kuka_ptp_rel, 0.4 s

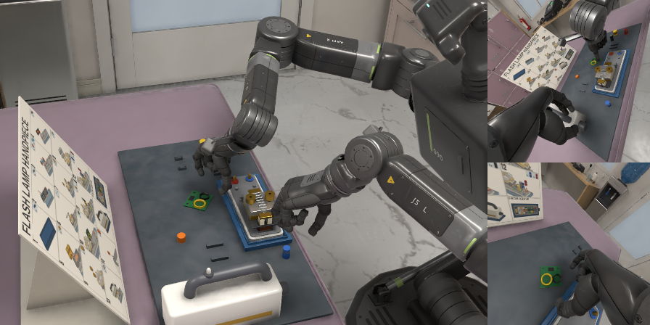R joints 117 33 -101 99 67 -106 134, 595 -207 57, 7 4 -100, 35 -94 -1, 43, tips 15 7 121, 15 85 118, 6 44 75, -10 40 66, -21 39 60. L joints 126 48 -86 115 90 -68 30, 522 108 180, 0 1 -100, -76 65 1, 25, tips 15 -27 124, 24 -67 125, 6 -67 125, -10 -40 66, -22 -39 59. Torso joints 93. Camera 922 867 950, -28 -75 -60, -94 33 3

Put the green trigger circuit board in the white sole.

R: PTP_REL {A1 6.07, A2 -13.07, A3 -15.05, A4 -22.76, A5 23.70, A6 0.37, A7 22.19}
R: GRIP(40.6)
R: SET_thumb({thumb_x -1.8, thumb_y 0.7, thumb_z 0.1})
R: SET_index({index_x 0.1, index_y -0.5, index_z -0.3})
R: SET_middle({middle_x 0.0, middle_y 0.1, middle_z -1.0})
R: SET_ring({ring_x -1.0, ring_y 0.0, ring_z -0.1})
R: SET_little({little_x -0.2, little_y 0.0, little_z -1.1})
L: PTP_REL {A1 0.13, A2 -0.03, A3 0.05, A4 0.00, A5 0.07, A6 -0.08, A7 0.03}
L: GRIP(24.9)
